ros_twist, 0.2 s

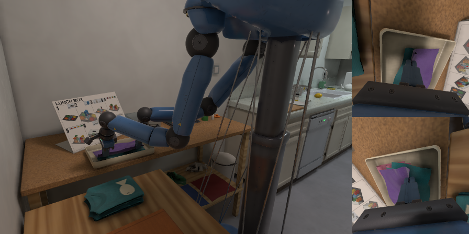R 481 210 38, 41 -9 -91, -88 20 -42, 2. L 519 381 38, 41 -9 -91, 89 -20 42, 2. Base. Camera -361 807 516, 66 -70 -29, -72 -69 2

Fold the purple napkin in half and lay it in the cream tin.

right_twist: {linear: {x: 0.001, y: 0.000, z: 0.002}, angular: {x: 0.00, y: 0.00, z: 0.00}}
right_gripper: {position: 0.017}
left_twist: {linear: {x: 0.000, y: 0.000, z: 0.002}, angular: {x: -0.03, y: -0.03, z: 0.00}}
left_gripper: {position: 0.017}
cmd_vel: {linear: {x: 0.000, y: 0.000}, angular: {z: 0.00}}
